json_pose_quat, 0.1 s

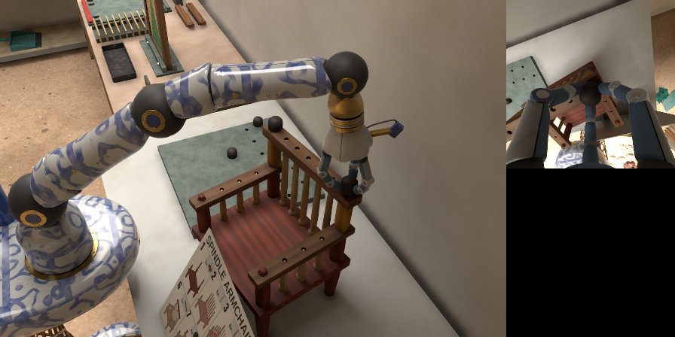R 648 -215 399, 15 -6 -99, -73 -69 -7, 29, tips 0 -23 146, 19 10 145, -19 11 145. Base. Camera 228 -773 1064, 26 68 -68, 93 -37 -1
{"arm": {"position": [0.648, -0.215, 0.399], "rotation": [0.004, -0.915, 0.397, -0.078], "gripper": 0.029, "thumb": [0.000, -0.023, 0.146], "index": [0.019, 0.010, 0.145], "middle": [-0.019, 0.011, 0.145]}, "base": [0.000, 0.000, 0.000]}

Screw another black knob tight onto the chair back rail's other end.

{"arm": {"position": [0.649, -0.215, 0.399], "rotation": [0.020, -0.798, 0.598, -0.073], "gripper": 0.014, "thumb": [0.000, -0.016, 0.143], "index": [0.010, 0.007, 0.142], "middle": [-0.012, 0.006, 0.142]}}
